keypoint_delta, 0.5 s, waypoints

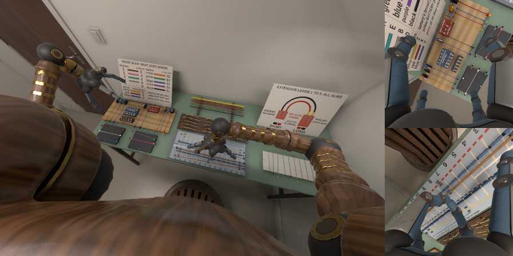R 115 757 261, -2 100 -7, 24 7 97, 0, tips 0 -9 175, 140 0 163, 0 6 174, -139 0 163. L -487 572 561, 32 94 13, 79 -18 -59, 195, tips 0 110 179, 110 0 179, 0 -110 179, -110 0 179. Base. Camera 1635, 0 87 50, 100 0 0

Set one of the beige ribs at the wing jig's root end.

R587498568500500500503499511t500495502i489500507m500506503r508500506 L501500500 B500500500
